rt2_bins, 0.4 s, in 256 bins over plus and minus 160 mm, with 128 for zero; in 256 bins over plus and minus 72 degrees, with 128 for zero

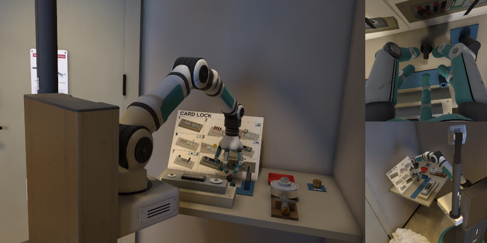R 719 153 62, -1 0 -100, -57 -82 0, 45, tips 0 -31 147, 29 -10 147, 18 25 146, -18 25 147, -29 -9 146. Base. Camera -437 -701 528, 70 69 -19, 71 -70 5

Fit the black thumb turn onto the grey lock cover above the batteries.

0 131 128 124 128 128 124 181 128 128 128 128 128 128 128 128 128 128 128 128 128 128 128 128 128 128
